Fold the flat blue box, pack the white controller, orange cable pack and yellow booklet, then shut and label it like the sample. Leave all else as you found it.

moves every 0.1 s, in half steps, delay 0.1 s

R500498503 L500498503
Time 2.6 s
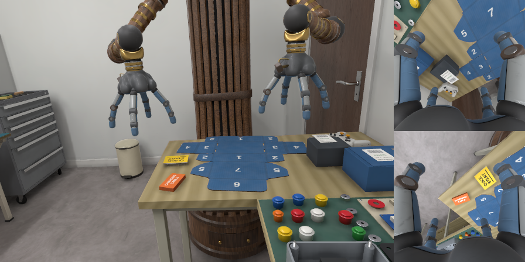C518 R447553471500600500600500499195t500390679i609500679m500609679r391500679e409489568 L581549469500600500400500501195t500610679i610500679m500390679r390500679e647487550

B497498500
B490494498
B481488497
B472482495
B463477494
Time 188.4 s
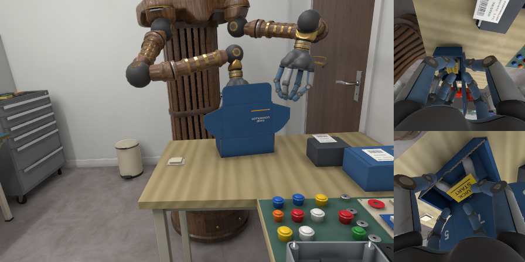C518 R541572521504597476523476406085t500421679i548500679m500526679r453500679e437515525 L589548506476597498574517435034t500527679i527500679m500474678r474500679e650486605

R470484501497464503500t500511500i488500500r513500500 L490498484
R470484501496464505500t500512500i487500500r513500500 L497498497
R470484501496464505500t500512500i488500500r506500500
R472484499497464503500t500513500i494500500r507500500
R470484498497464503500t500513500i495500500e460464500
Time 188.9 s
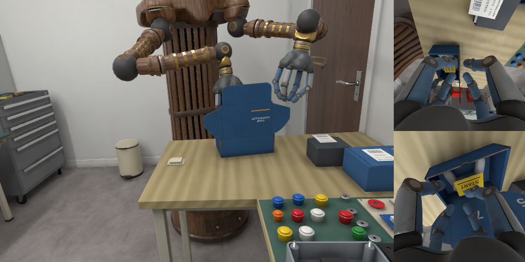C518 R533568521509596475555474420065t500442679i530500679m500527679r469500680e425507524 L587548503476597499574518435034t500527679i527500679m500474678r474500679e645485600

R469484499496464505500t500513500
R469484499496464505500t500513499r502500499
R472484499497464503500t500514499
R472484499497466503500t500513500
R470484501496464505500t500511500
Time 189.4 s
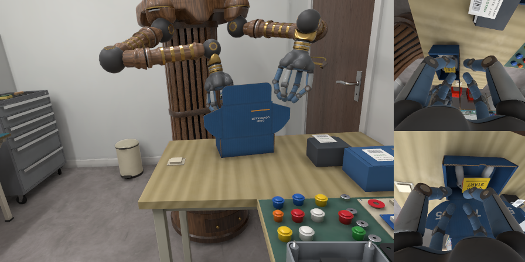C518 R525564520515596476579474445042t500464679i527500679m500527679r474500679e412498525 L587548503476597499574518435034t500527679i527500679m500474678r474500679e645486600

R469484499496464505500t500504498i491500496m500491496r508500496
R472484499499464504500t500502500i500500499m499500500r499500500e464458508
R472484499497464503500t500502500i502500500m500502500r498500501
R470484498496464505500t500502501
R472484499496464505500i502500501m500502501
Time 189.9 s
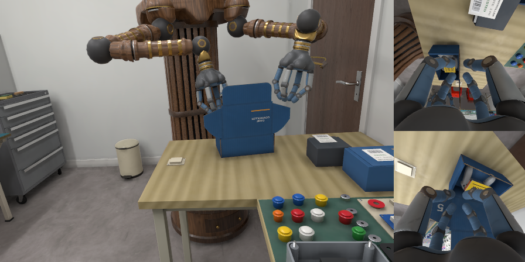C518 R517560519519596478594476477033t500473678i525500678m500525678r474500678e400488528 L587548503476597499574518435034t500527679i527500679m500474678r474500679e645485600

R472482499497464503500
R470484501497464503500
R472484499496464505500
R472484499496464505500
R472484499497464503500
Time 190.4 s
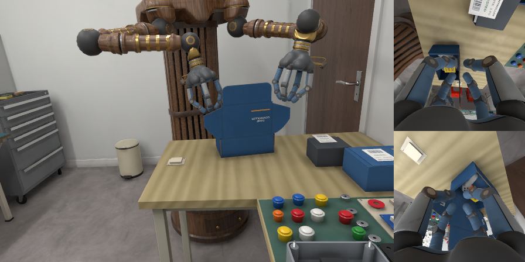C518 R509556518523596482597479512034t500473679i527500679m500527679r474500679e390479533 L587548503476597499574518435034t500527679i527500679m500474678r474500679e645486600

R472484499497464503500e474466517
R472482499496464505500e476466516
R472482499496464505500e474470517
R473484500497464503500e480474517
R472484499496464505500e481472515
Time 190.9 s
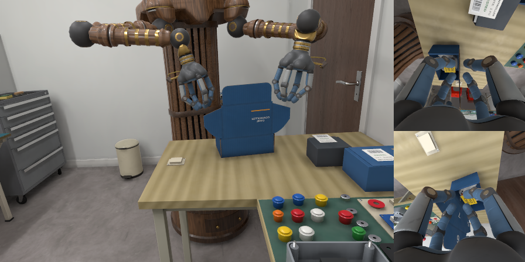C518 R500551517525596488587483546034t500473679i527500679m500527679r474500679e381470539 L587548503476597499574518435034t500527679i527500679m500474678r474500679e645486600

R472484499496464505500
R473484498497466503500
R480484493497466503500
R494488476500472503500
R513494458503480503500
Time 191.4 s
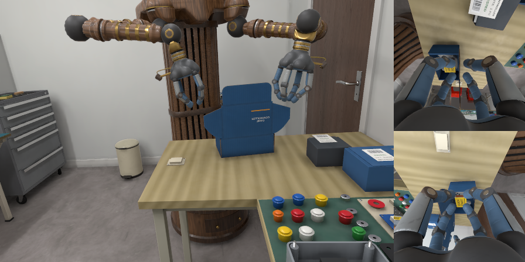C518 R493547515525597493568488572034t500473679i527500679m500527679r474500679e375464544 L586548503476597499574517435034t500527679i527500679m500474678r474500679e645486600

R537498437507490501500e552502453
R552500426510496501500e571504440
R549502434509500502500
R535502454504500501500
R518500479
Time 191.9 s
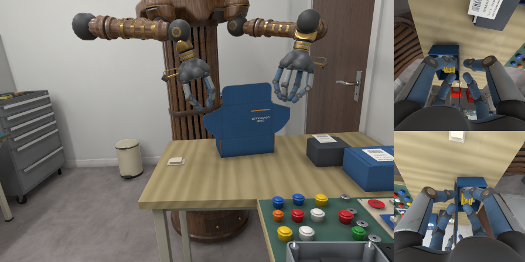C518 R504548498524597503563482576034t500473679i527500679m500527679r474500679e389464533 L587548503476597499574518435034t500527679i527500679m500474678r474500679e645485600

R504496495500502500500
hold
hold
hold
hold
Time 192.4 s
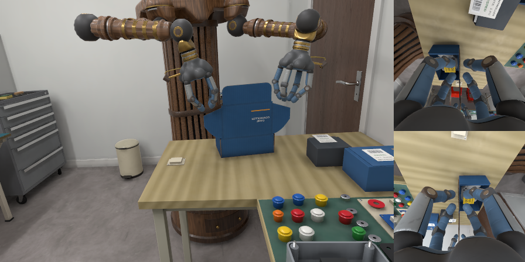C518 R505548496524597503563482576034t500473679i527500679m500527679r474500679e391465531 L586548503476597499574517435034t500527679i527500679m500474678r474500679e645485600

R502498504
R503498505 L503498503
hold
hold
hold
R513516503 L486516504
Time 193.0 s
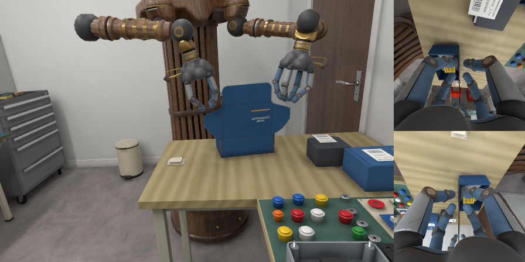C518 R506548496524597503563482576034t500473679i527500679m500527679r474500679e392465531 L587548503476597499574517435034t500527679i527500679m500474678r474500679e645485600

R523536507 L472534505
R518552507 L478550504
R507554504e515528492 L493554502
R503536505500506500500e510518495 L499542504502494501500
R500514506502514501500 L500520506503488500500
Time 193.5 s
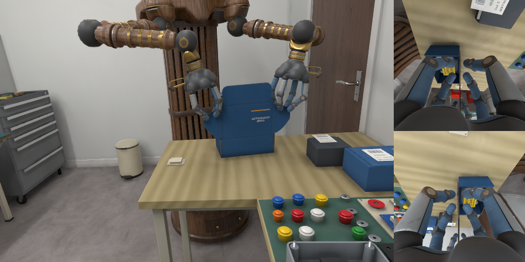C518 R509558497524597503563482576034t500473679i527500679m500527679r474500679e395471529 L583558503476597499574518435034t500527679i527500679m500474678r474500679e643491599

R500502506504524501500 L502506507503478500500
R500498506506532500500 L499498507506468500500e500500500
R500498506506536500500 L500498506507464501500
R502498507506538500500 L500498506507464501500
R502498510506538500500e504502498 L501500508507462501500
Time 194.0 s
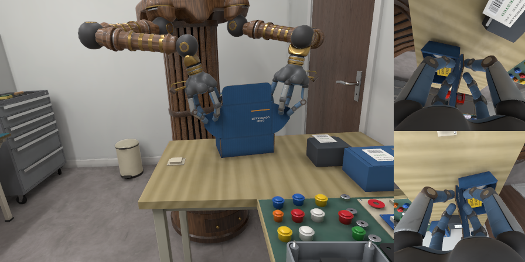C518 R509561498524597502579479557034t500473679i527500679m500527679r474500679e394473530 L582561504476597498587520455034t500527679i527500679m500474678r474500679e643493600

R502498510504536501500e505500497 L501498511504462501500
R502498513504536501500e505502497 L499498513503464500500
R504498517503538500500e501500498 L498498514503464500500
R502498515500538500500e500504500 L497498516500462500500
R504498517500538500500e504508498 L495498517500462500500
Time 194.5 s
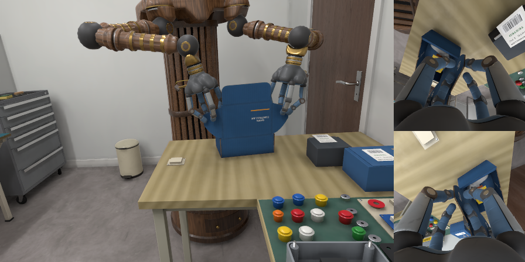C518 R509561500524597497594478524034t500473679i527500679m501527679r474500679e393473530 L582561506477597494597522490035t500527679i527500679m501473679r474500679e646494604

R507498519500538500500m498500499e510508495 L493498518500462500500
R508498521499538502500m497500499e512506492 L491498516500462500500t500498499m497501500
R508498518499538502500e516508490 L490498518500462500500
R511498518500538500500t500502499m497500500e516512490 L488498516500462500500m496500500
R512498516500538500500e525512487 L488498514500462500500
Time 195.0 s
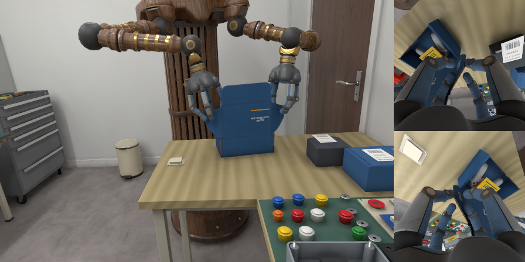C518 R510561504521597488597478489035t500472679i527500679m501527678r474500679e394474530 L580561509482597486594522526035t500528679i527500679m501473679r474500679e649496608

R514498515500538500500m497500500e526510485 L487498512500462500500
R514498515500536500500e532514485 L487498512500462500500
R514498515500536500500e527518487 L487498512500464500500t500498499
R511498512500530500500e523514489 L489498512500470500500t500497499
R509498511500522500500 L489498512499476502500m498500500
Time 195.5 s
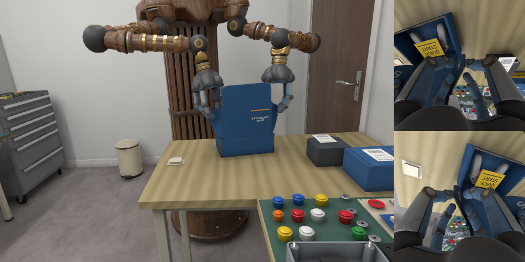C518 R513561507515597482587478456034t500473679i527500679m499527679r474500679e400477527 L577561512488597480579521557034t500527679i527500679m500473679r474500679e649499609

R511498515500518497500t500502500m500499500 L488498514499482502500m498500500
R513498519498514496500 L487498515499486504500m499500501e499506502
R523498520500512497500t500501500m501500501 L478498516499488504500t500499500m501500500
R534498519501510498500m501500500 L468498515500490503500
R538500514501510498500m501500500 L461500511502492501500m502500499
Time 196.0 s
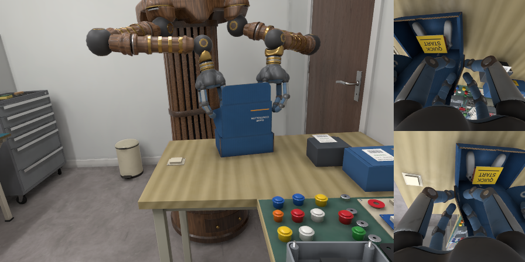C518 R517560511514597479578476442033t500474679i527500679m499527679r474500679e404481525 L573561515490597477567524570034t500526679i527500679m498473679r474500679e648501610

R539500510501508498500 L461500505502492501500m501500500
R536498508501506498500t500500499e539502483 L463498502500492503500
R527498505t500499500e529502488 L470498501t500500499
R507498501497492500500r503503499e508498497 L492500501500508500500t500501500r502497499
R484498497496482502500 L516500500498518496500r504496499
